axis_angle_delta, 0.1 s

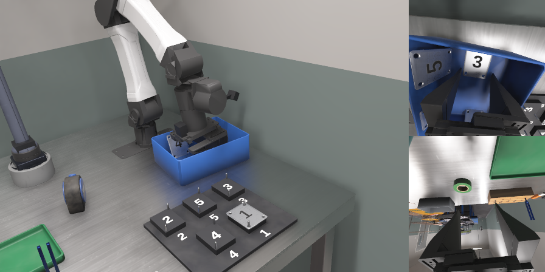R 306 -302 122, 64 4 -77, -13 99 -6, 75. L 268 386 20, 3 13 -99, 99 -14 2, 63. Camera 910 -135 476, -71 54 -45, 63 77 -8

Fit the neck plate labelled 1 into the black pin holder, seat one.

right rotation: -0.09 -0.10 0.99 0.1
left position: -0.1 0.0 -0.2; rotation: -0.11 0.99 0.00 0.6
